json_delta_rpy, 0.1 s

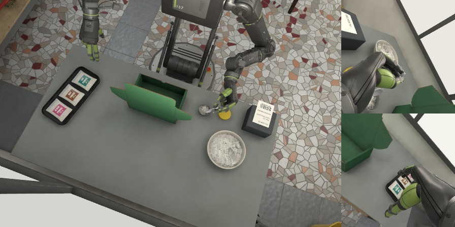R 419 -308 194, 1 1 -100, 99 17 1, 96, tips 15 -12 123, 24 105 124, 6 106 125, -10 40 66, -21 39 60. L 483 261 146, 85 -53 -3, -51 -83 21, 0, tips 15 -39 125, 25 -54 126, 7 -52 126, -10 -43 56, -22 -42 51. Base. Camera 893 154 1134, -30 -7 -95, -34 94 4

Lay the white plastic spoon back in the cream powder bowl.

{"left": {"position": {"x": 5.1, "y": 6.8, "z": 5.6}, "rotation": {"roll": -3.2, "pitch": 2.4, "yaw": 0.3}}}
